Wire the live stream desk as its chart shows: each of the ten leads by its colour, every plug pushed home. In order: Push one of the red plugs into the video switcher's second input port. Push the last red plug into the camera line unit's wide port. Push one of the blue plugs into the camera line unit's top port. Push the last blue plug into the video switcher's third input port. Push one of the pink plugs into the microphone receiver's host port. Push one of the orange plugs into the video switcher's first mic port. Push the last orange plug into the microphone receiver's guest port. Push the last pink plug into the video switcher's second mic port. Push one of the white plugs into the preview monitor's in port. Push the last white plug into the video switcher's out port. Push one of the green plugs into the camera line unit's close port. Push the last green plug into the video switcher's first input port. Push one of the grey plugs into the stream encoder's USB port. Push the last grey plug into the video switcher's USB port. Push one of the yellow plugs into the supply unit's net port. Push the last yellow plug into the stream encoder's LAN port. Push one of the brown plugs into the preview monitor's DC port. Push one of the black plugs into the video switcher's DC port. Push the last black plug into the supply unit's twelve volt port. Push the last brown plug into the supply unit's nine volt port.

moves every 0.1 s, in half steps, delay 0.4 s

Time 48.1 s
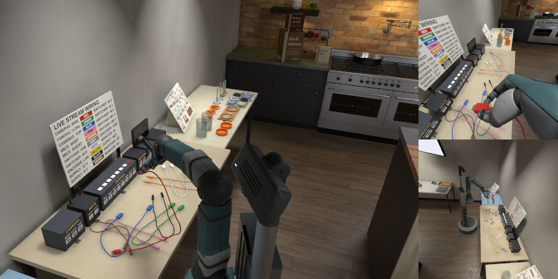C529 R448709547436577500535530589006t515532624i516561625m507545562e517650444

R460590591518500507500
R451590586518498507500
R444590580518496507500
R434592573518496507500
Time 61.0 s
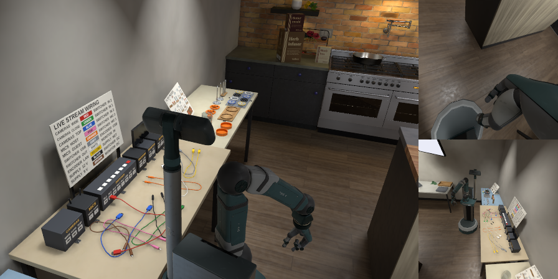C529 R598758492448586502586552504017t515524624i515569625m507544574e532650456

R498500500 B500500459
B500500463
R500500500 B500500467
B500500471
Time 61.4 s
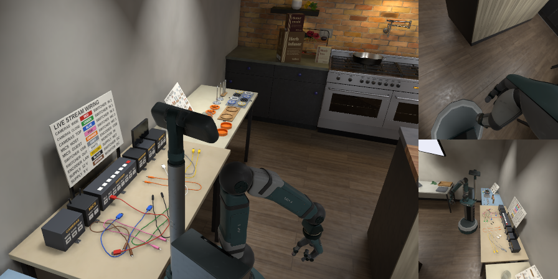C529 R604758481449586511585552490017t515524624i515569625m507544574e533650455

B500499476
B500499480
B500499484
R500500502 B500499489
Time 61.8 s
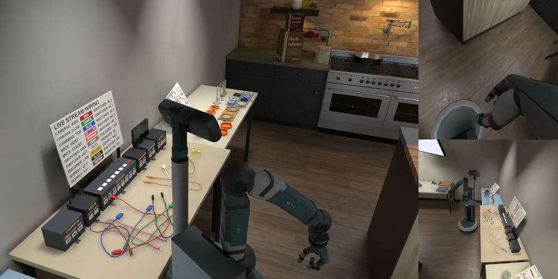C529 R608758472451586516583552481017t515524624i515569625m507544574e534650455

B500499494
hold
B503499504
B507500510
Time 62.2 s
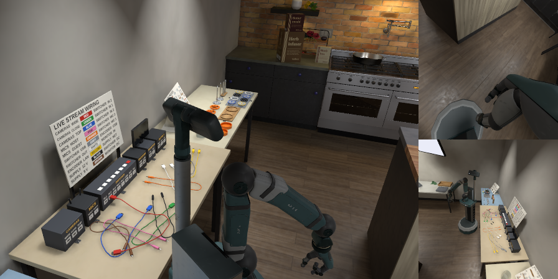C529 R609758467452586520582552475017t515524624i515569625m507544574e535650455

B511500517
B516500523
B520500529
R500500502 B524500535
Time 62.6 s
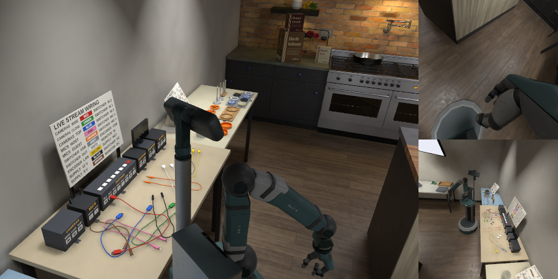C529 R610758467452586520582552475017t515524624i515569625m507544574e535650455

B528501541
B533501547
B536502551
B540502556
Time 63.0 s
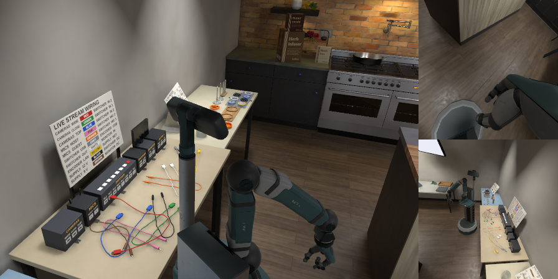C529 R613758476451586517583552480017t515524624i515569625m507544574e540650459

B543502560
B546503564
B550503569
B553504571
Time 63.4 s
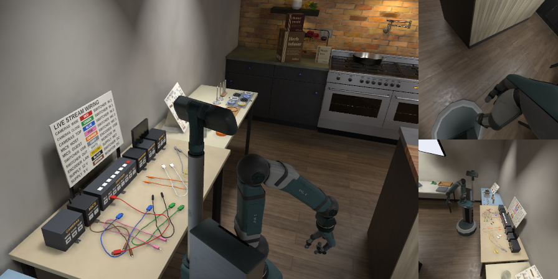C529 R619758495449586511585552490017t515524624i515569625m507544574e548651469

B555504575
B556505577
R498500500 B559505579
B561505580
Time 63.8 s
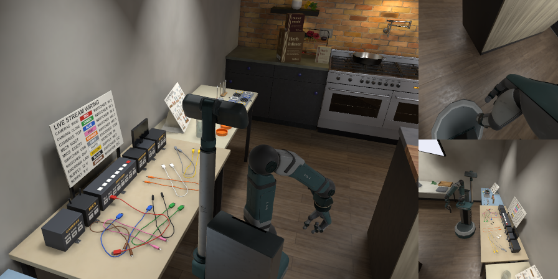C529 R624758523448586501585552506017t515524624i515569625m507544574e559651485

B562505581
B563506583
B564506584
B564506583
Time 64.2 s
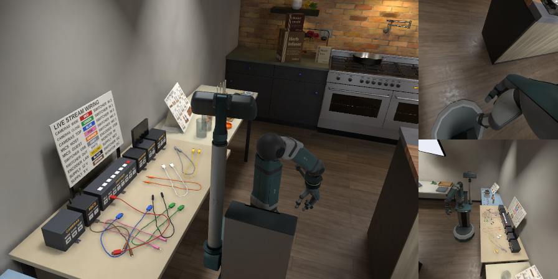C529 R621758559449586489582552526017t515524624i515569625m507543574e567650507

B564506583
B565506584
B564506583
B563506581
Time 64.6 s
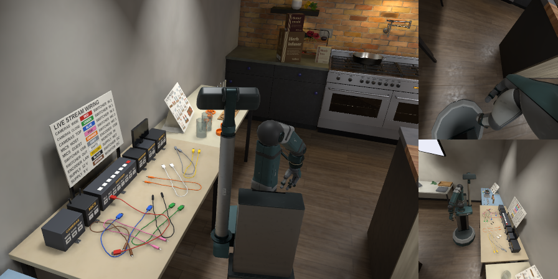C529 R609758598454585477572552546017t515524624i515569625m507544574e570650533

B562505580
B561505579
B559505577
B558505575
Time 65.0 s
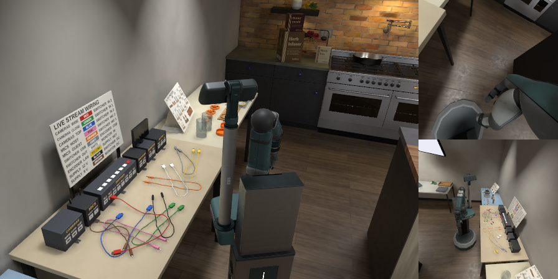C529 R588758633461585466558552563017t515524624i515569625m507544574e566650560

B555505572
B553504569
B550504563
B547504560
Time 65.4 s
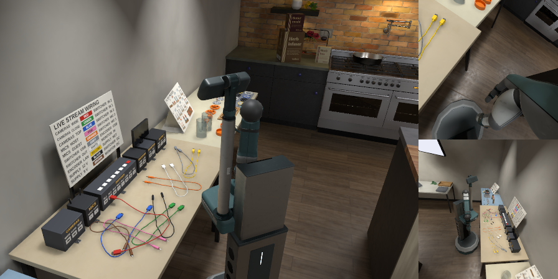C529 R559758659471585457541552575017t515524624i515569625m507544574e557650584

B544503556
B541503550
B537503546
B533502540
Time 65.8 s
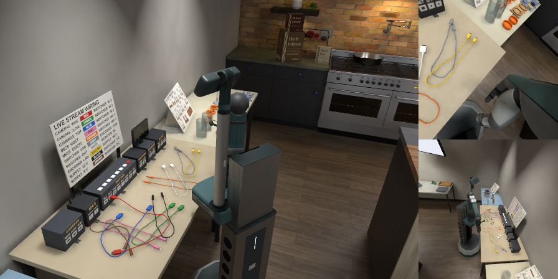C529 R530758676481585452524552582017t515524624i515569625m507544574e543650602

B530502533
R502500500 B526501528
B522501523
B517501518
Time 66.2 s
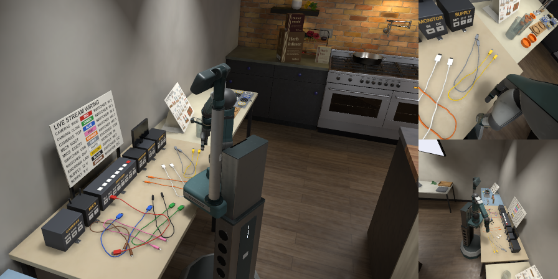C529 R504758685490585449509552585017t515524624i515569625m507544574e530650614

B513501514
B509501509
B505501505
hold
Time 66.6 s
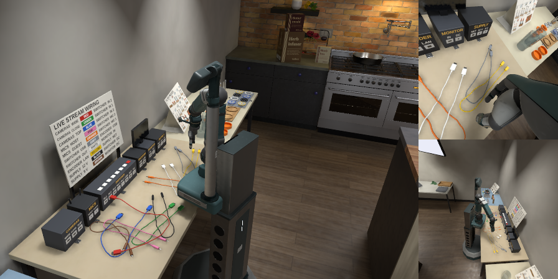C529 R487758688495585448500552586017t515524624i515569625m507544574e521650620

B500501503
B501501505
B503501506
B504501506
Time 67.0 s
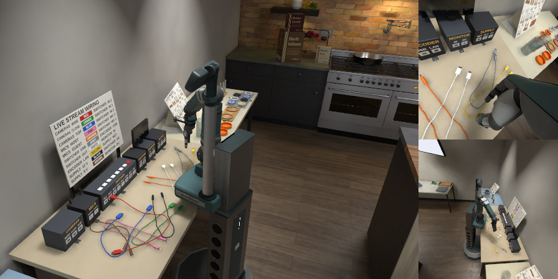C529 R482758689497586448498552586017t515524624i515569625m507544574e517650623

B504501506
B505501507
B506501507
B507501507
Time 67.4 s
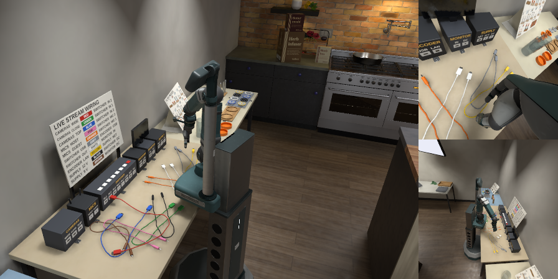C529 R481758689497586448497552586017t515524624i515569625m507544574e517650623

B508501508
B508501510
B508501510
B509501511
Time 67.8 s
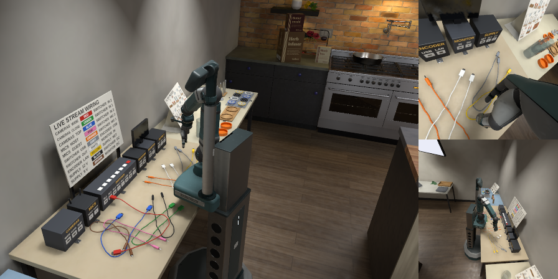C529 R477758689498586448495552585017t515524624i515569625m507544574e515650624

B510501512
B510501512
B510501512
B510501512
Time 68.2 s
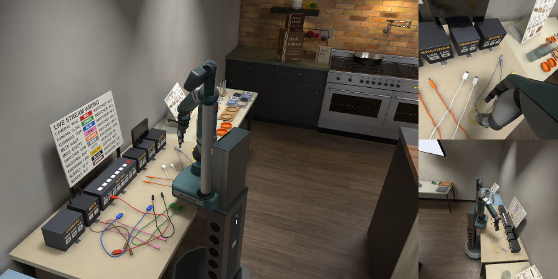C529 R472758689500586448492552585017t515524624i515569625m507544574e512650625

B511501513
B511501513
B511501512
B510501512
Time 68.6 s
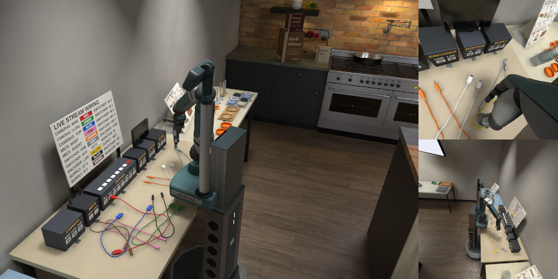C529 R466758689502586448488552585017t515524624i515569625m507544574e508650627

B510501512
B510501512
B509501511
B509500510
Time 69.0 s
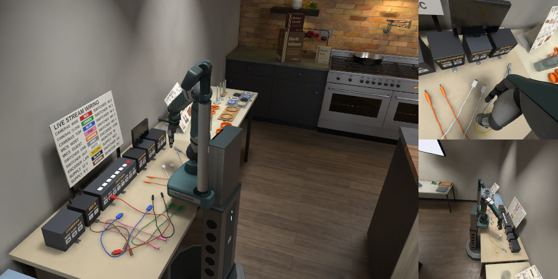C529 R458758689504586448485552584017t515524624i515569625m507544574e504650629

B509501511
B508500510
B507500509
B506500509
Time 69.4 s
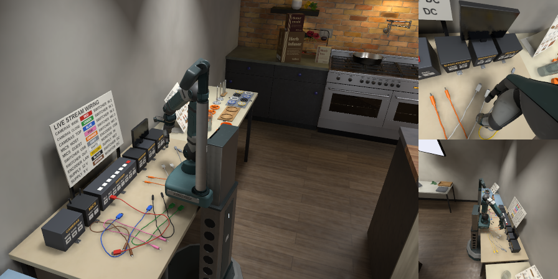C529 R452758689506586449481552584017t515524624i515569625m507544574e500650630

B506500509
B505500508
B504500507
B503500506
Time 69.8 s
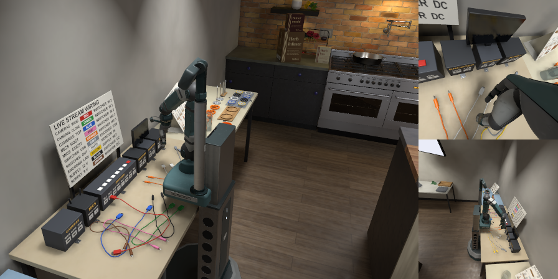C529 R447758688508586449479552583017t515524624i515569625m507544574e497650631

B503500505
hold
hold
hold
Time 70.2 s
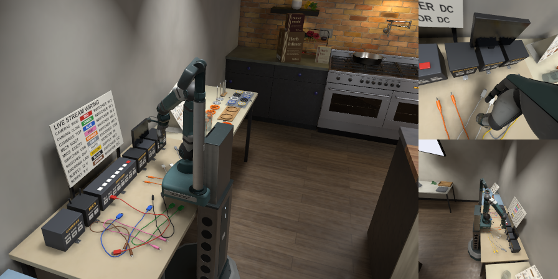C529 R444758688509586449477552583017t515524624i515569625m507544574e494650632

B500500500
hold
hold
hold
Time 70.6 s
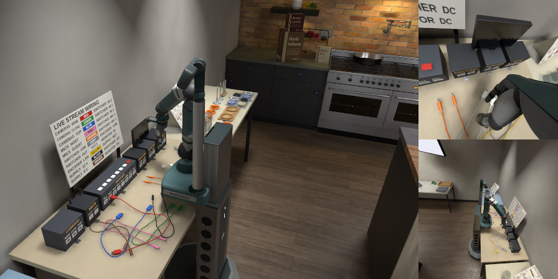C529 R443758688509586449476552582017t515524624i515569625m507544574e494650632

hold
hold
hold
hold
hold
